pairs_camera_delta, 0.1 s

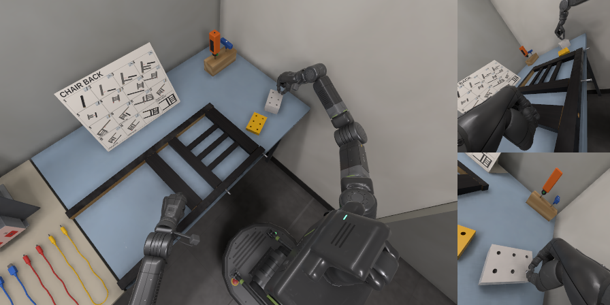R 267 -314 1118, -7 42 90, -71 -66 25, 0, tips 15 36 124, 17 53 126, 7 43 65, -10 41 58, -21 40 53. L -174 196 851, 5 11 99, -8 99 -11, 0, tips 21 -44 80, 18 -48 124, 6 -44 75, -10 -41 66, -22 -39 60. Base. Camera 930, 7 -42 -90

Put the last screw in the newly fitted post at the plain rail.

R: position x=+2 y=-7 z=-15 thumb thumb_x=+1 thumb_y=+7 thumb_z=-3 index index_x=+1 index_y=-7 index_z=-3 middle middle_x=+0 middle_y=+0 middle_z=-2 ring ring_x=+0 ring_y=+1 ring_z=-1 little little_x=+0 little_y=+0 little_z=-1 | L: position x=+0 y=+1 z=+3 rotation rx=+0.1 ry=+0.0 rz=+0.0 thumb thumb_x=+0 thumb_y=+1 thumb_z=+1 index index_x=+0 index_y=+0 index_z=+0 middle middle_x=+0 middle_y=+0 middle_z=+0 ring ring_x=+0 ring_y=+0 ring_z=+0 little little_x=-1 little_y=+0 little_z=+0 | base forward=+0 left=+0 turn_left=+0.0
